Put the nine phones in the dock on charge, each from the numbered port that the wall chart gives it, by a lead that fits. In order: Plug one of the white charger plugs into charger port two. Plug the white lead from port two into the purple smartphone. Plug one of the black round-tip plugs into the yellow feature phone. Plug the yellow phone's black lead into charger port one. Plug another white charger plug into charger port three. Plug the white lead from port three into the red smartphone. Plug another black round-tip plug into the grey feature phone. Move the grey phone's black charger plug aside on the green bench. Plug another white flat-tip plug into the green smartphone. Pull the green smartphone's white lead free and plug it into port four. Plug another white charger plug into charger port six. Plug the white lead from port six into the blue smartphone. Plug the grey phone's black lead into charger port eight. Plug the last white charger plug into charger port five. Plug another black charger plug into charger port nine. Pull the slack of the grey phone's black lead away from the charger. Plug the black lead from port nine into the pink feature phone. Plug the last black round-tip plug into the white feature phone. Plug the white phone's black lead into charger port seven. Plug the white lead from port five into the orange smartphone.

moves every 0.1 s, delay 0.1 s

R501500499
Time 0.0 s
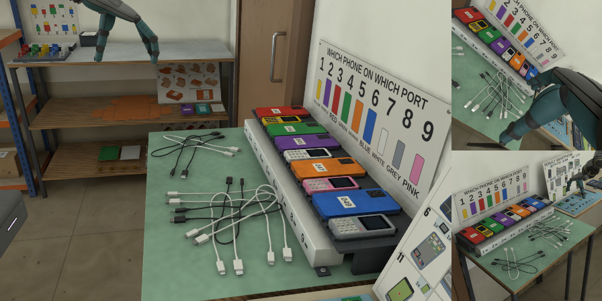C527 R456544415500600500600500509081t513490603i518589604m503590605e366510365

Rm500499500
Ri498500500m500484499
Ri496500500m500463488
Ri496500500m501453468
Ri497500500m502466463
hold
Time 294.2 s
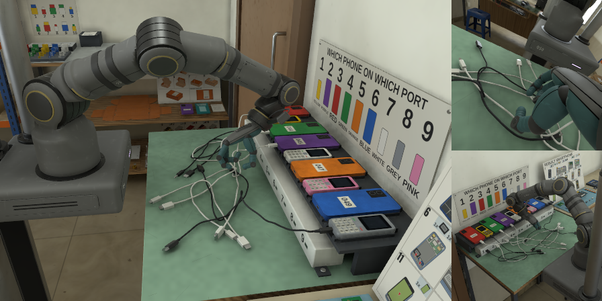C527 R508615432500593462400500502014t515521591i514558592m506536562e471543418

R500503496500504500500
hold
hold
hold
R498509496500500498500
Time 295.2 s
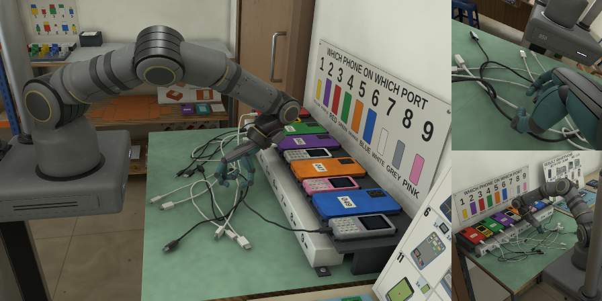C527 R507624428501593462400504509014t515521591i514558592m506536562e471544415

R500515496
R500514497
R501510499
R503505500
hold
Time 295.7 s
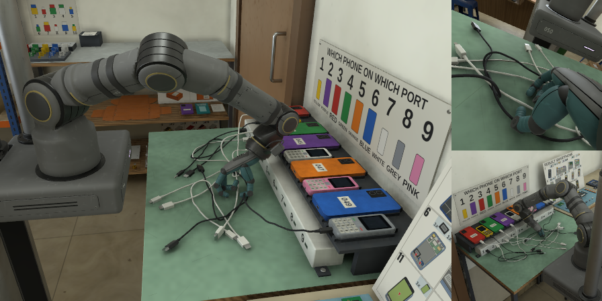C527 R507629427501593462400505508014t515521591i514558592m506536562e472547415

hold
hold
R500500499t500503500i500497500
Rt500505500i500495500
Ri501495500
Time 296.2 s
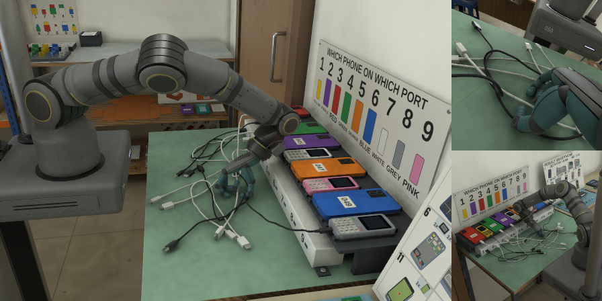C527 R507629427501593462400505508010t515523591i514555592m506536562e472547415

Ri501495500
Ri501495500
Rt500502500i500495500
Rt500502500i500495500
Rt500503500i500495500
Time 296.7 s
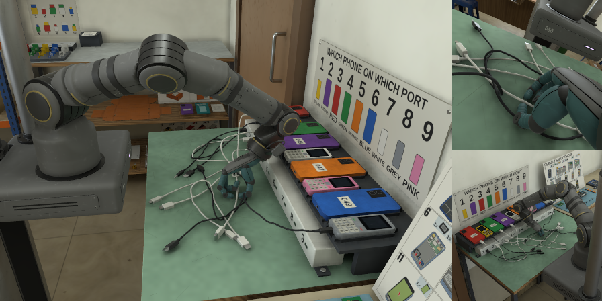C527 R507629427501593462400505508002t515527591i515548592m506536562e472547415

Rt500504500i501495500
Rt500504500i501495499
Rt500504500i501495499
Rt500504499i501495498
Rt500505499
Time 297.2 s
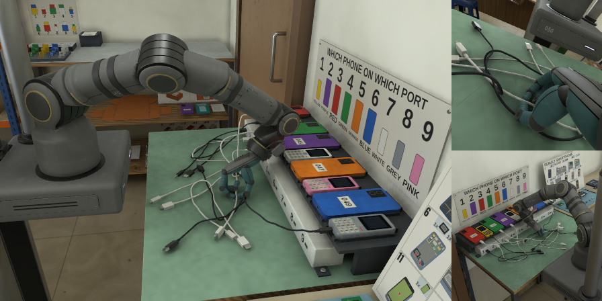C527 R507629427501593462400505508000t515531591i516543593m506536562e472547415

Rt500503498i500497497
Rt500505497i500494496m500500498
Rt500507496i501492495m500500497
hold
Rm500500497
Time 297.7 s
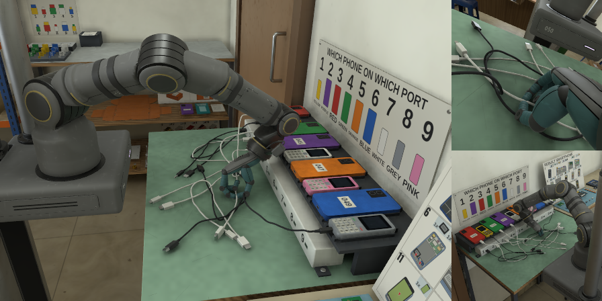C527 R507629427501593462400505508000t515531591i516542592m506537560e472547415

hold
Rm500500497
hold
Rm500500497
hold
R500497500t501509495i502491494m500500498
R500493501t501510495m500501498
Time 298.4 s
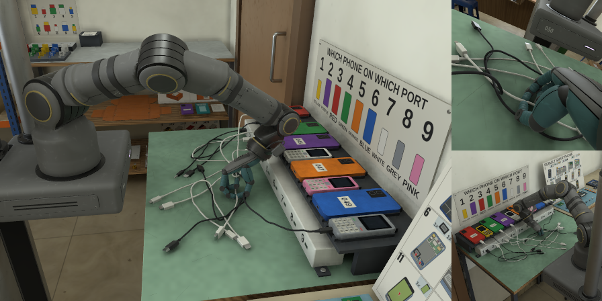C527 R507629427501593462400505508000t515531591i517542592m506537554e472547415

R500488501
R500486502
R500485502
R499485502
R499487501
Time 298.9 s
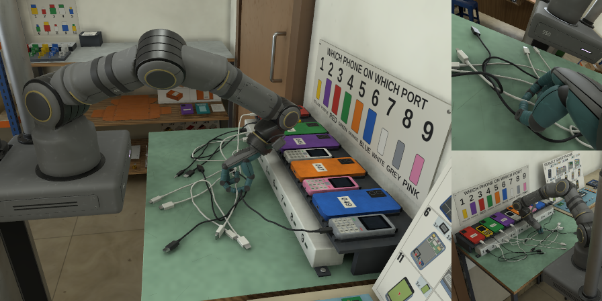C527 R507625427502593462400505508000t515531591i516542592m506538553e471544415

hold
hold
hold
hold
hold
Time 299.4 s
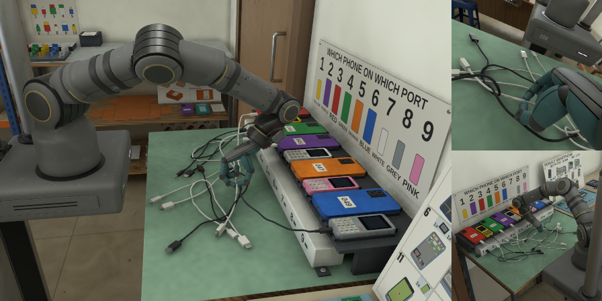C527 R507622428501593462400505508000t515531591i516542592m506538553e471543415

hold
hold
R500490498500500501500
R500481496500501503500
R499474496500501504500
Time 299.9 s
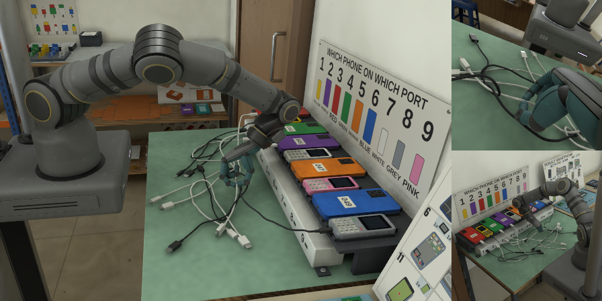C527 R507621427501593462400504508000t515531591i516542592m506538553e470542415

R499472498
R499471501501500503500
R499471504
R499471507
R500474508
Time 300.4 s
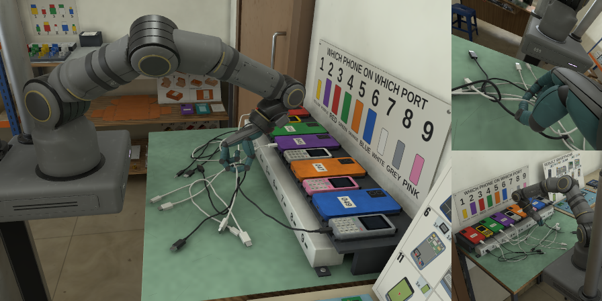C527 R507609428497593463400500509000t515531591i516542592m506538553e468538415

R500481506
Rt501510495
R500496501
hold
hold
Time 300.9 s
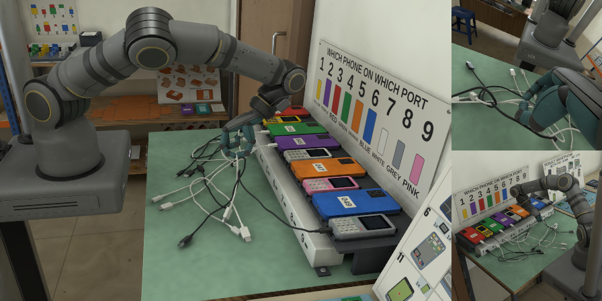C527 R506604429497593463400500509000t515531590i516542592m506538553e467536416

hold
R497492503
R494484506
R491477510
R490476511
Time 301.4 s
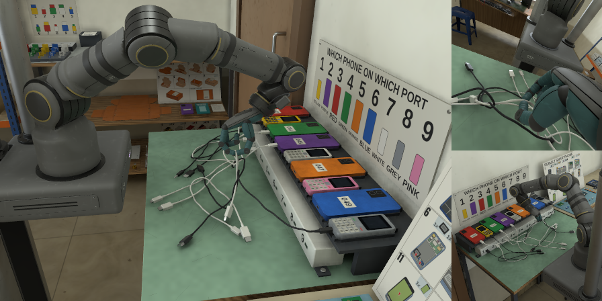C527 R505601431497593463400500509000t515531590i516542592m506538553e466534417

R491477513
R491478515
R492480519
R492482520
R493484522
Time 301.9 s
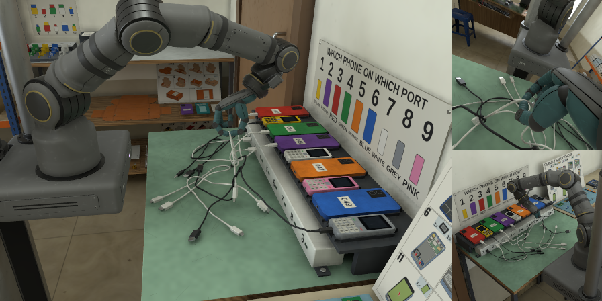C527 R502592437497593463400500509000t515531590i516542592m506538553e463530419

R493485521
R495489515
hold
hold
hold
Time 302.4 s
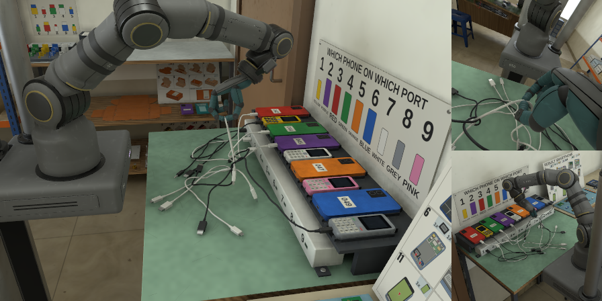C527 R499587443497593463400500509000t515531590i516542592m506538553e462528421

hold
hold
hold
hold
hold
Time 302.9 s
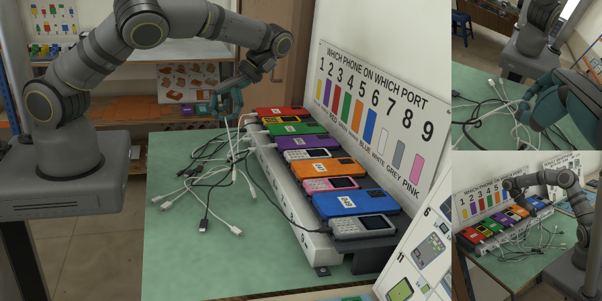C527 R499587443497593463400500509000t515531590i516542592m506538553e462528421

hold
hold
hold
hold
hold
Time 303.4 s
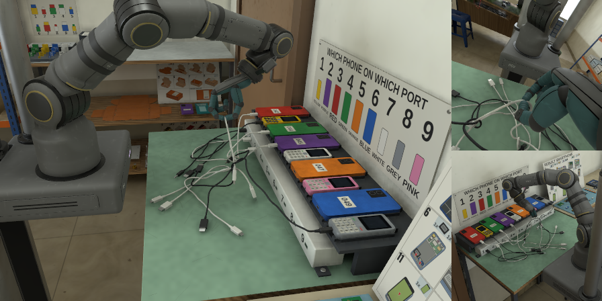C527 R499587443497593463400500509000t515531590i516542592m506538553e462528421

hold
hold
hold
R496498505
R491497511
